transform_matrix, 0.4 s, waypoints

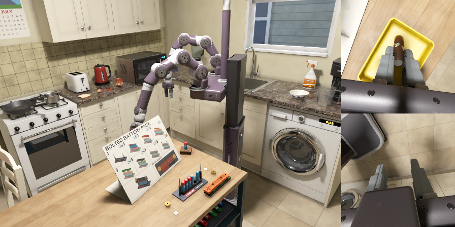R 421 -52 158, 0 0 -100, 95 -31 0, 43. L 321 595 56, -3 43 -90, 100 7 0, 18. Base. Camera -506 1632 831, 44 -80 -40, -89 -46 -5
right matrix: 0.311 0.950 -0.002 0.421 0.950 -0.311 -0.003 -0.052 -0.003 -0.001 -1.000 0.158; gripper: 0.043
left matrix: -0.061 0.998 -0.034 0.321 0.898 0.070 0.435 0.595 0.436 -0.004 -0.900 0.056; gripper: 0.018
base: 0.000 0.000 0.000

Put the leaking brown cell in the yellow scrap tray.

right matrix: 0.311 0.951 -0.003 0.422 0.951 -0.311 -0.003 -0.051 -0.004 -0.002 -1.000 0.158
left matrix: -0.061 0.998 -0.031 0.323 0.902 0.068 0.427 0.573 0.428 -0.002 -0.904 0.031; gripper: 0.017
